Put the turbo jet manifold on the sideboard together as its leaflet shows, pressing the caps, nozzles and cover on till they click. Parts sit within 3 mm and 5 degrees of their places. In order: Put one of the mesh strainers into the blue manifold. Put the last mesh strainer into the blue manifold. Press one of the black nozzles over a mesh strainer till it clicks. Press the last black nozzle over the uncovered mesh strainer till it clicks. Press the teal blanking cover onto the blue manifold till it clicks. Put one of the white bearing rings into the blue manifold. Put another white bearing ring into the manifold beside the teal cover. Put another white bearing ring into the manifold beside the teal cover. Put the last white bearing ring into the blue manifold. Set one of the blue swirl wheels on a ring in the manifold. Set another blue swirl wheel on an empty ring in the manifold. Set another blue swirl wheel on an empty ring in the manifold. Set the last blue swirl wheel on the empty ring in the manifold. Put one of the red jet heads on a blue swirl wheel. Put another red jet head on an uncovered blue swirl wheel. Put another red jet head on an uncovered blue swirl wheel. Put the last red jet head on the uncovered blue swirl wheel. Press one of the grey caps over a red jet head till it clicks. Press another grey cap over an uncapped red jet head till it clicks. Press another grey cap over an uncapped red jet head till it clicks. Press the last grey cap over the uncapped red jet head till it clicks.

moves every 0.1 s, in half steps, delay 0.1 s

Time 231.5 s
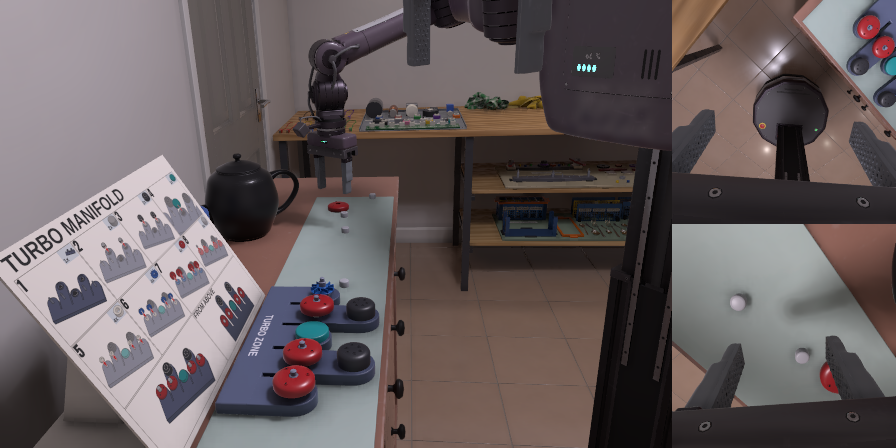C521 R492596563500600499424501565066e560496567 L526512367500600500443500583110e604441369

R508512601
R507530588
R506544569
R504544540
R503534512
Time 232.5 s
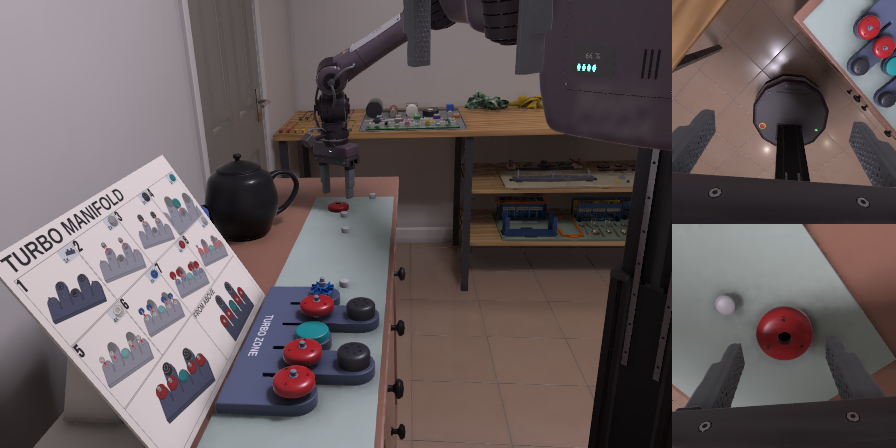C521 R493608584500600500424500565066e554498566 L526512367500600500443500582110e604441368

R502540499e479518496
R502538499e478518494
R502526499
R504512498
hold
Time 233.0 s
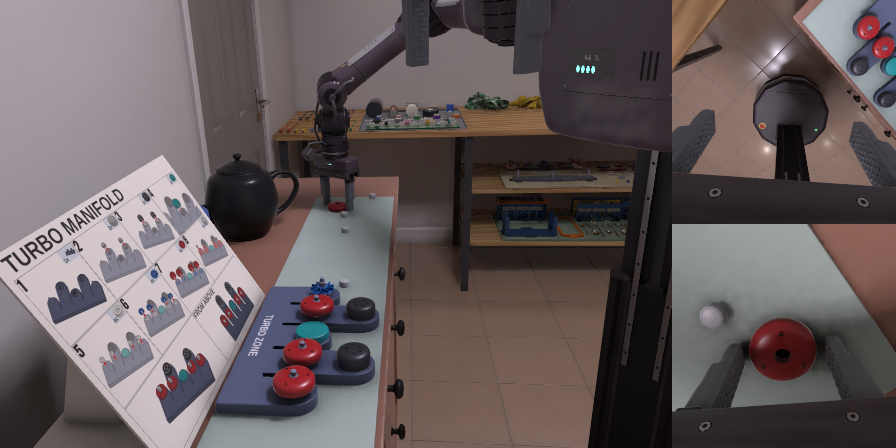C521 R493616584500600500424500565066e551501565 L526512367500600500443500582110e604441369

hold
R502496499500500500482
R502498499
R502500499
hold
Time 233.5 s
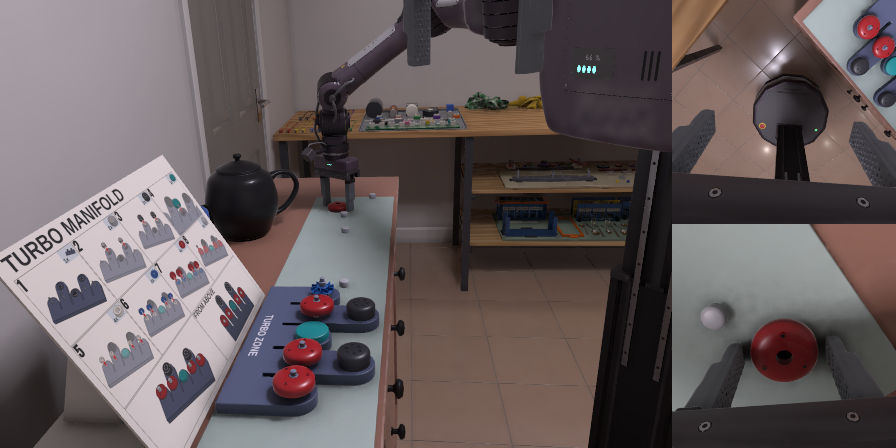C521 R493616584500600500424500565059e550501565 L526512367500600500443500583110e604441369

hold
hold
hold
R504498498501500502494
hold
hold
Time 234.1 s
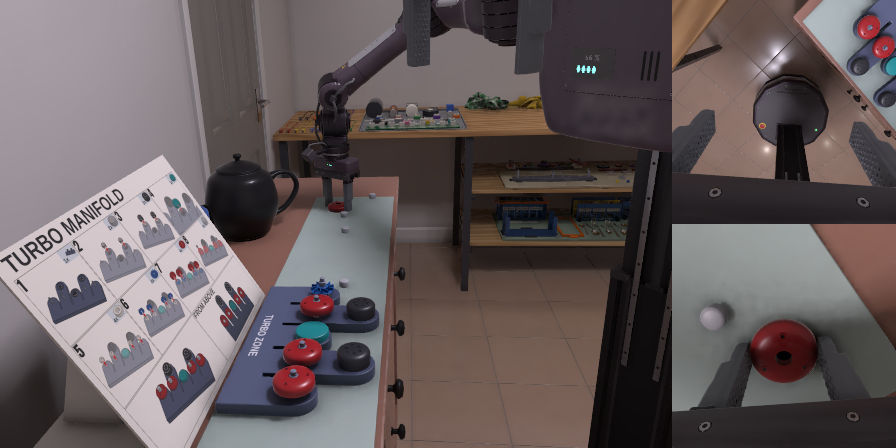C521 R493616584500600500424500565053e551501565 L526512367500600500443500582110e604441369

hold
R502466499
R502436495
R504422472
R503424445
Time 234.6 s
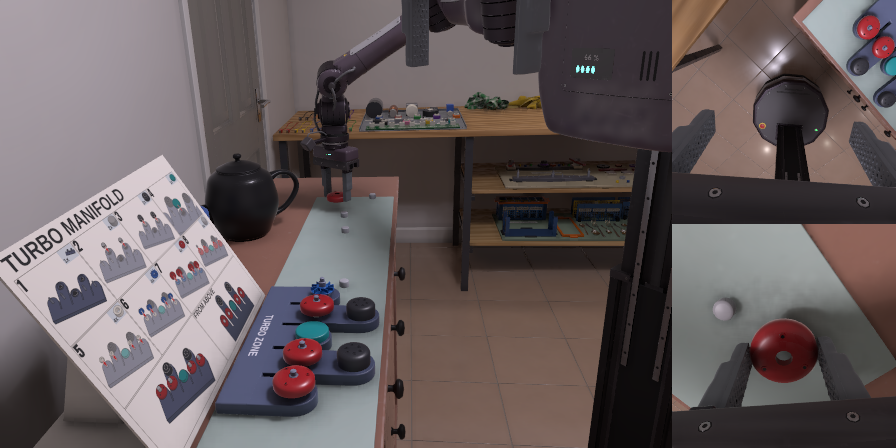C521 R493605581499600500424499565053e557497566 L526512368500600500443500583110e604441369

R501442419
R500466402
R497484395e496510500
R497494395e484516498
R499498394e474512496
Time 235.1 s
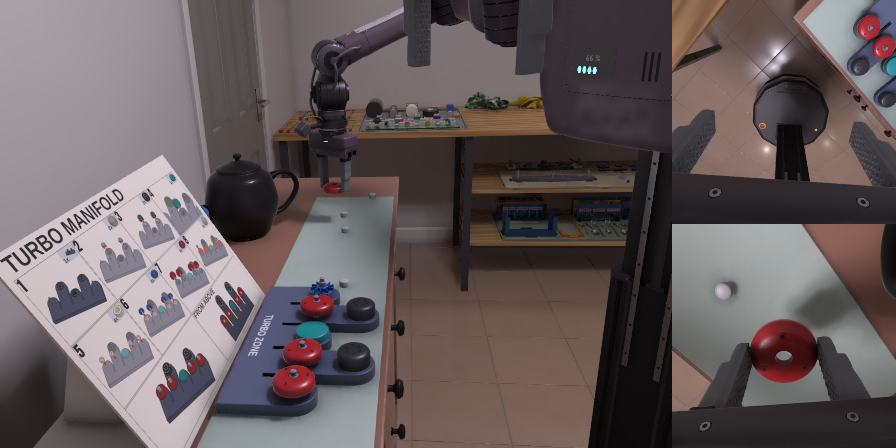C521 R492597559499600500424499565053e560496567 L526512367500600500443500582110e604441369

R500500392e467510494
R500500393
R499496394
R498498392
R499498394
